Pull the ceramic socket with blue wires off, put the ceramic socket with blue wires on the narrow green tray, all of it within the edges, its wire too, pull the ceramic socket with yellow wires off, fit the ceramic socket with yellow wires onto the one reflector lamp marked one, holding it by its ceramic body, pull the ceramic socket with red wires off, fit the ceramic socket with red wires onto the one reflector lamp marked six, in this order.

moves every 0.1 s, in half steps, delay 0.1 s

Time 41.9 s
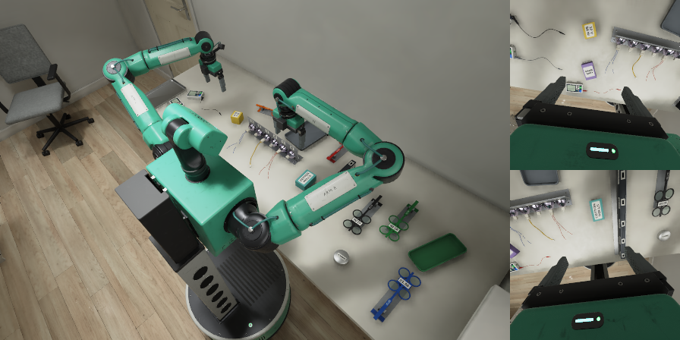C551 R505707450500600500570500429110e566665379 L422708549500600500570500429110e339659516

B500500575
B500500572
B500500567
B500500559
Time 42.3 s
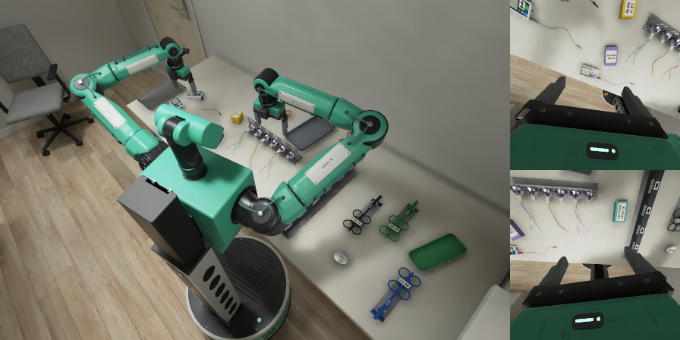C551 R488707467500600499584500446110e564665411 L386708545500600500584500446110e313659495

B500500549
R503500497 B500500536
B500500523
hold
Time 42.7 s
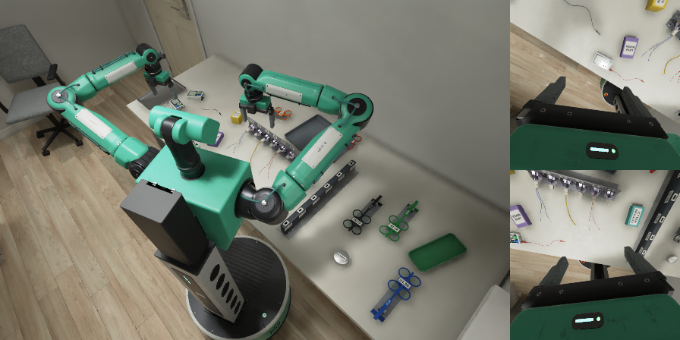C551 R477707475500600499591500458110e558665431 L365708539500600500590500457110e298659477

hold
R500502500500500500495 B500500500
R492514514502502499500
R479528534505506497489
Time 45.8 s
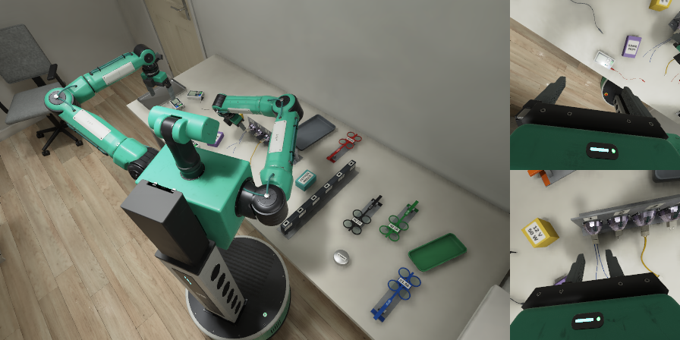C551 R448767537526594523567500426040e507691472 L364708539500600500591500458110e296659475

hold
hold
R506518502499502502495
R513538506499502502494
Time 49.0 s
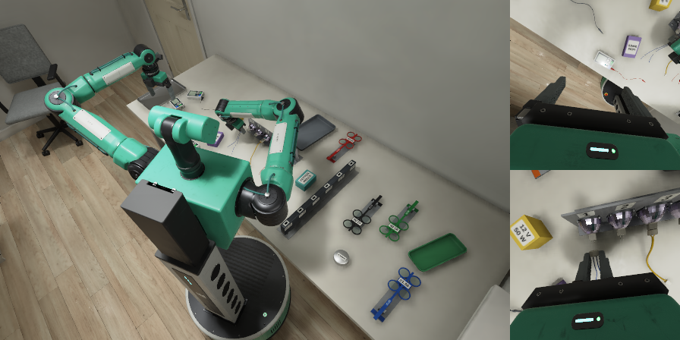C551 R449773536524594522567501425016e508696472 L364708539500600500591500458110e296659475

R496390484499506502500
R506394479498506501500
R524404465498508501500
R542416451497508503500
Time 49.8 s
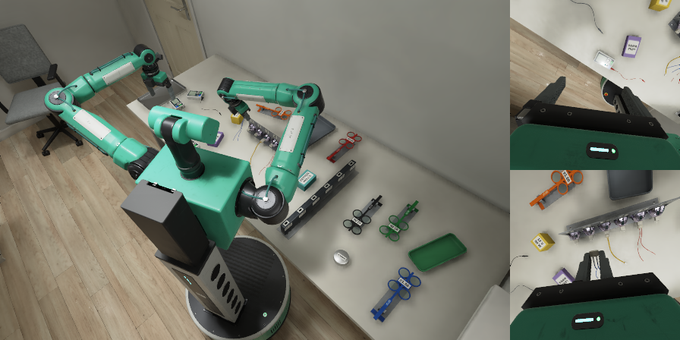C551 R462739519523595519559502419016e525674462 L364708539500600500591500458110e296659475

R584500425498506501500
R587500424498506501500
R586500426498508501500
R586502426498506501500
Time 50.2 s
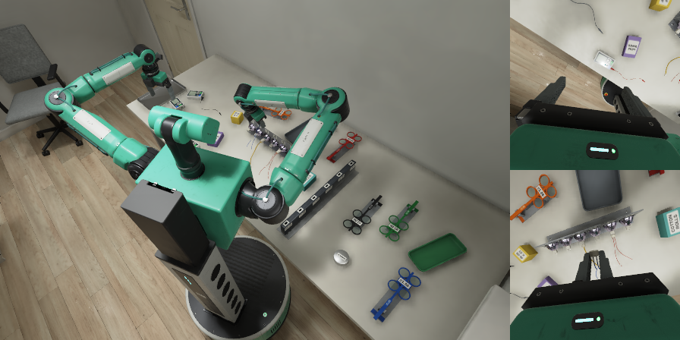C551 R480739504523596517555502417016e545672450 L364708539500600500591500458110e296659475

R586502426498506501500
R586500426498506501500e572504418
R584500425498508501500e570504411
R585500423498508501500e567510406
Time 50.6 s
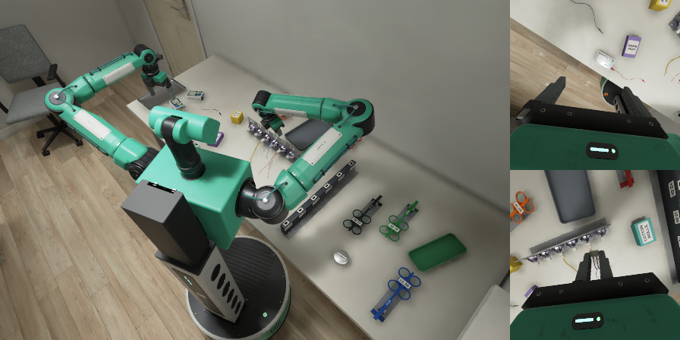C551 R498739488522596516551502414016e562673433 L364708539500600500591500458110e296659475

R586500426498506501500e562516401
R586502426498506501500e558520393
R586502426498506501500e551522387
R584500425498506501500
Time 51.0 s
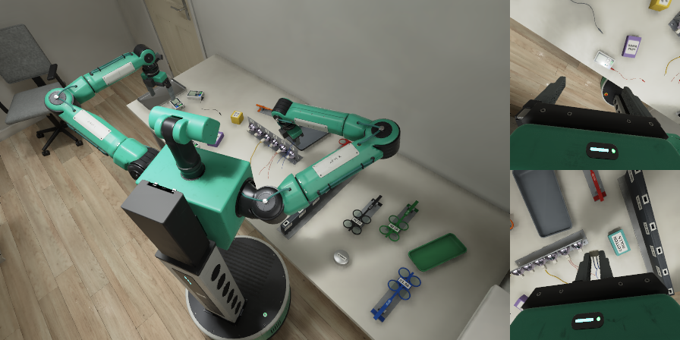C551 R517739472521597513547502412016e575676411 L364708539500600500591500458110e296659475

R584498425498506501500
R584498425499508502500
R584500425499508502500
R584500425498506501500
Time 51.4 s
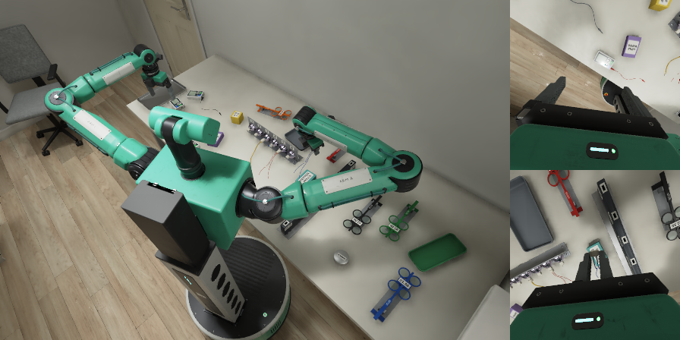C551 R532739459520597512544502410016e584683384 L364708539500600500591500458110e296659475

R584498425498506499500
R584498427498506499500
R584500427498506501500
R584500425498506501500
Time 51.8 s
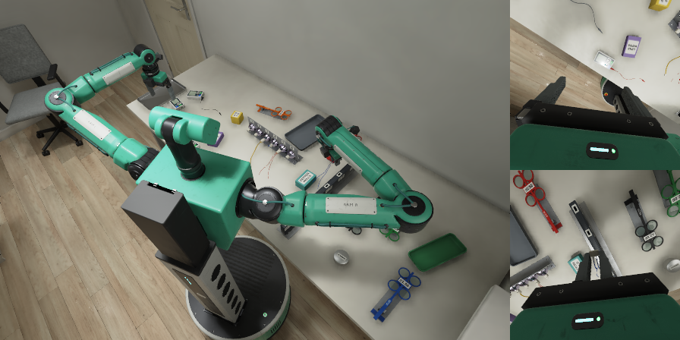C551 R553739441519598510539502408016e584694356 L364708539500600500591500458110e296659475

R584498425498508499500
R584498427498508499500
R584498427499506502500
R582498427499506502500e461546429
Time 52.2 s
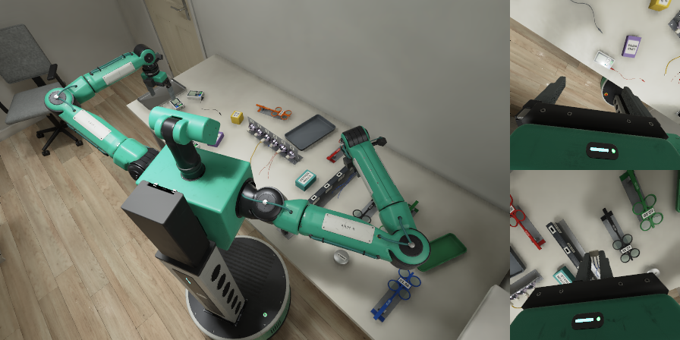C551 R571739425518598508534502406016e577704334 L364708538500600500591500458110e296659475

R582500427498506499500e464544441
R584498427498506499500e466536449
R582500427498506501500e468530456
R582498427498506501500e473524468
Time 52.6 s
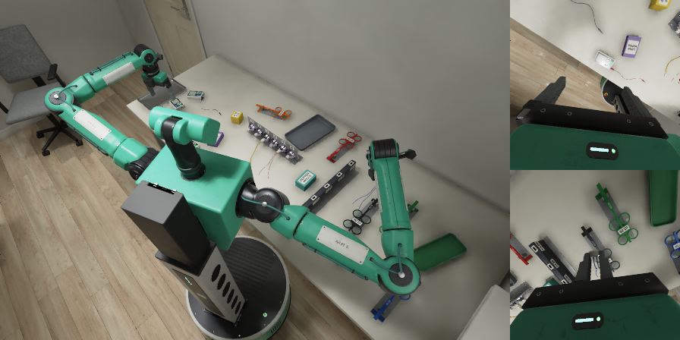C551 R587739411517598508531502405016e569713319 L364708538500600500591500458110e296659475

R584498427498506499500
R584498427498508499500e477500469
R581498429498508499500
R581498429498506501500
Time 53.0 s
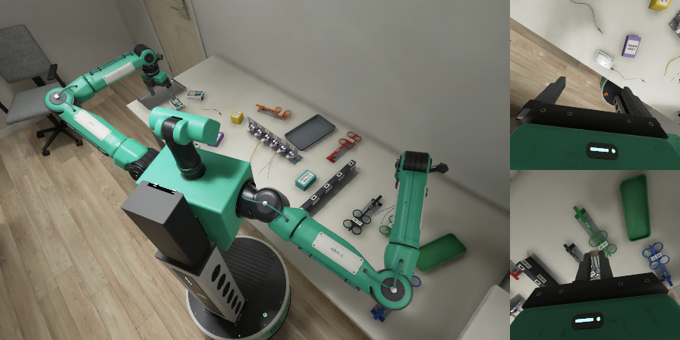C551 R607740393516599506526501403016e563717312 L364708538500600500591500458110e296659475

R581498429499506502500
R583500429500506500500e492486490
R581508429498506499500
R578520432498508499500
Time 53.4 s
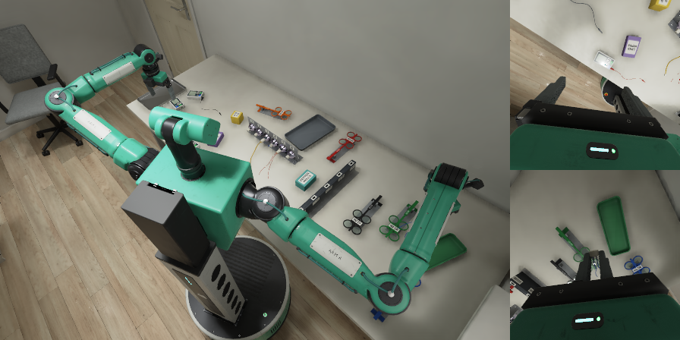C551 R625740378515599505522501402016e560715309 L364708539500600501591501458110e296659475

R570542440498508499500
R557558451498508499500e503500503
R535556470498506499500e501506502
R514546487498504499500e500502500
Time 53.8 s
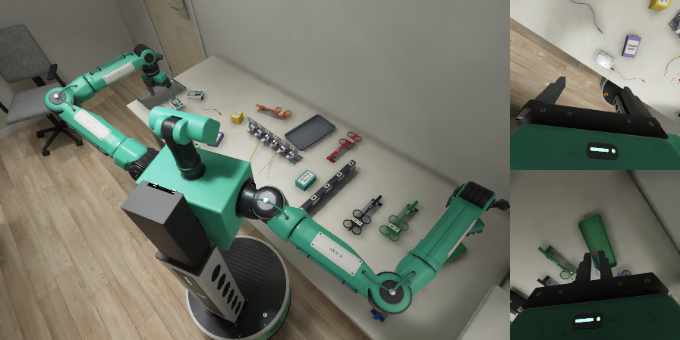C551 R639750366513599503516501401016e560713308 L364708538500600500591500458110e296659475

R503524497
R498506499
R498498501
hold
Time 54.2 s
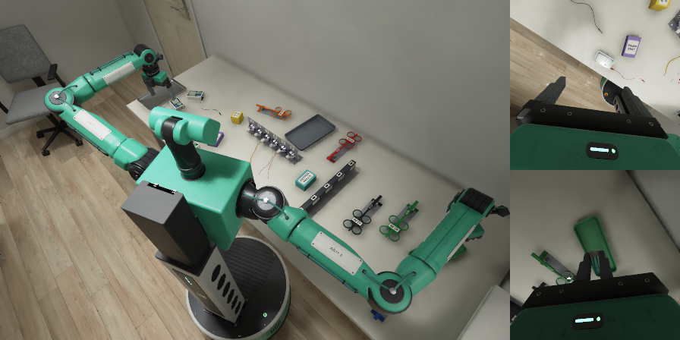C551 R640755365514599502515500401016e560714308 L364708538500600500591500458110e296659475

hold
hold
R496498501
hold
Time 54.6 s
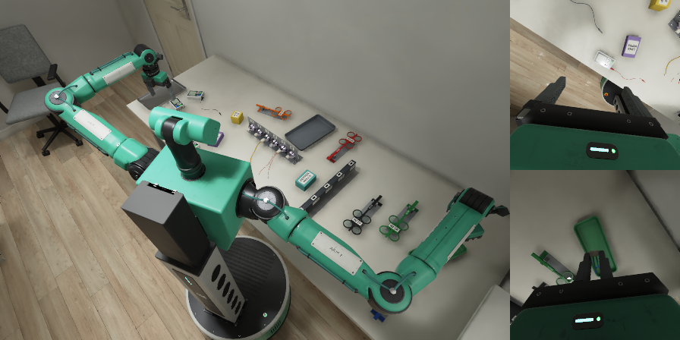C551 R640755365514599502515500401016e560714308 L364708538500600501591501458110e296659475

hold
R498496499
hold
hold
R499522504
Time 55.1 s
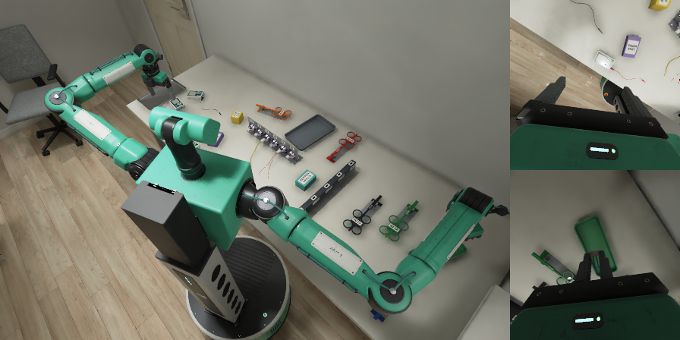C551 R640755365514599502515500401016e560714308 L364708538500600501591501458110e296659475

R504548507
R515572512e511502513
R525584515502502499500e519500522
R529584514e524496527
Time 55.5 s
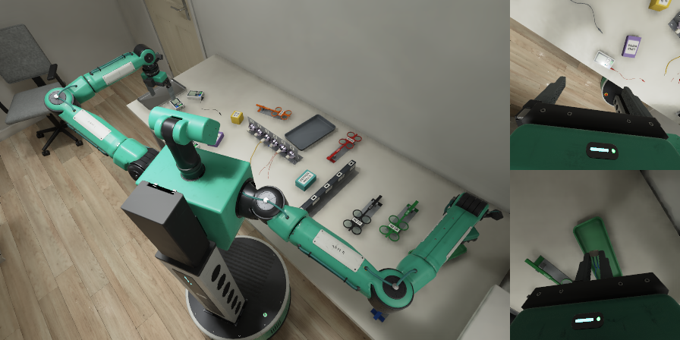C551 R642767368513599502514500401016e561713310 L364708538500600501591500458110e296659475

R528576510e525492530
R519560507e519498524
R506546502
R500532500
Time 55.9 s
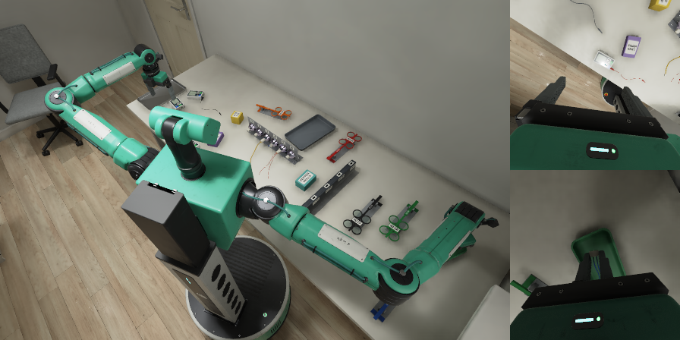C551 R647783370513599502514500401016e566712315 L365708539500600501591501458110e296659475

R498520499
R496508499
hold
R499498498
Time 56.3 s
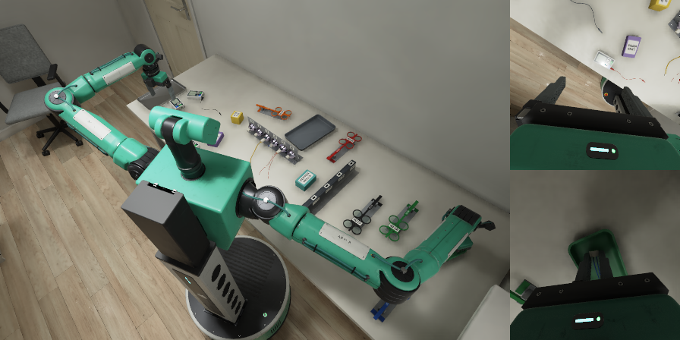C551 R647787370514599503514501401016e566712316 L364708538500600501591501458110e296659475

hold
R498498499498500499511
hold
hold
hold
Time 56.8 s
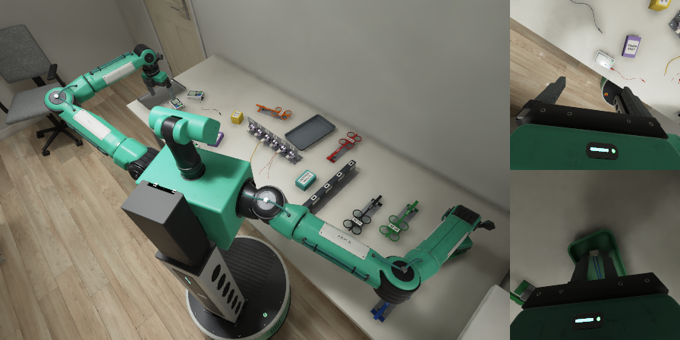C551 R647788370514599502513500401027e567712316 L364708538500600501591501458110e296659475

hold
hold
hold
R498470499
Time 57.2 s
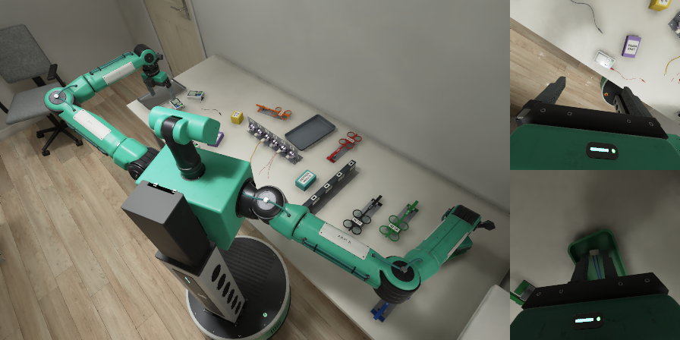C551 R647788370514599502514500401027e567712316 L364708538500600501591501458110e296659475

R498442499
R495416503500496500500e490506489
R490400508501492498500e492506490
R474398520502492499500e489502487
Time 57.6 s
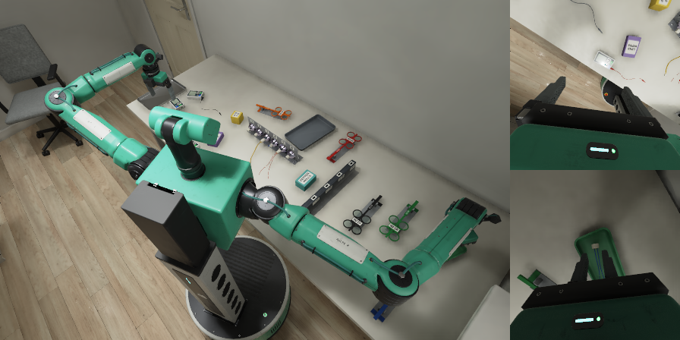C551 R647774370514599502516500401027e565712315 L364708538500600500591501458110e296659475

R454412533501492498500e490506489
R435438551501490496500
R421464564501490496500
R414482566501492498500
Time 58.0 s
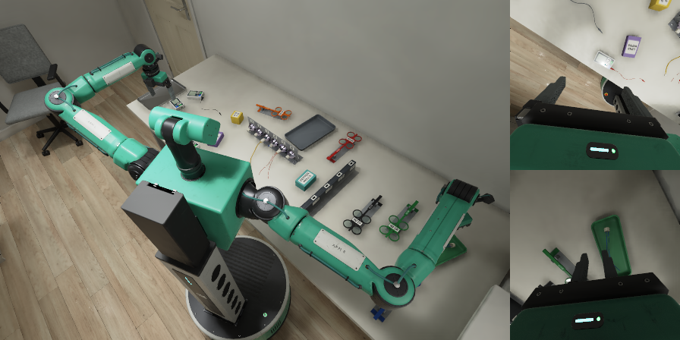C551 R636758379517598504523500403027e563714312 L364708538500600501591501458110e296659475

R410494567502492501500e497506497
R409500569502492501500e501506502
R409500571502492499503e506500508
R409500569502492499500e511496513
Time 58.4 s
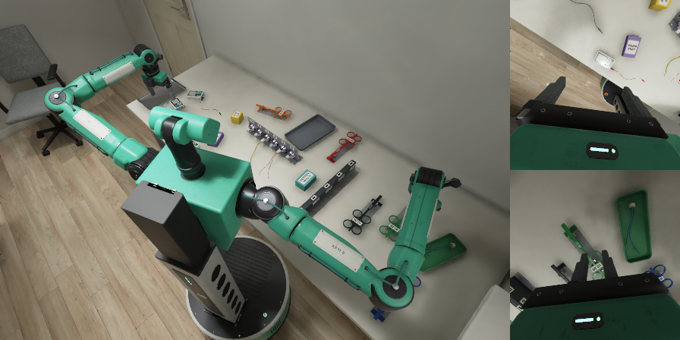C551 R617756393518598506528501404027e562714311 L364708538500600501591501458110e296659475

R409500569502492499500e517492521
R409500569502492501500e522490527
R409500569502492501500
R409498569502492499500
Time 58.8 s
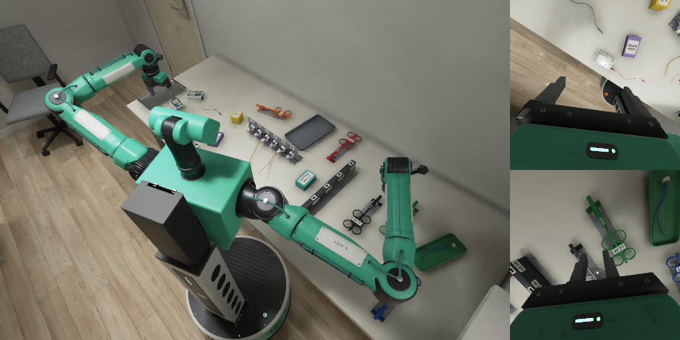C551 R598756408519598508533501406030e565713314 L364708539500600501591501458110e296659475

R409498569502492499500
R411498569502492499500
R411500567502492499500
R410498567502492499500
